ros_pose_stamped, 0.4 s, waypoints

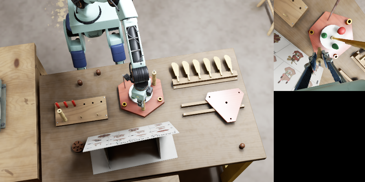R 585 208 118, 1 0 -100, -86 52 -1, 24. Base. Camera 1294 135 1747, -43 3 -90, 16 99 -4
pose: {position: {x: 0.5854, y: 0.2077, z: 0.1184}, orientation: {x: -0.492, y: 0.870, z: -0.002, w: 0.004}}
gripper: {position: 0.0244}
base: {forward: 0.0000, left: 0.0000, turn_left: 0.000}

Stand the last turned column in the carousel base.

pose: {position: {x: 0.5854, y: 0.2076, z: 0.1313}, orientation: {x: -0.496, y: 0.868, z: -0.002, w: 0.004}}
gripper: {position: 0.0306}
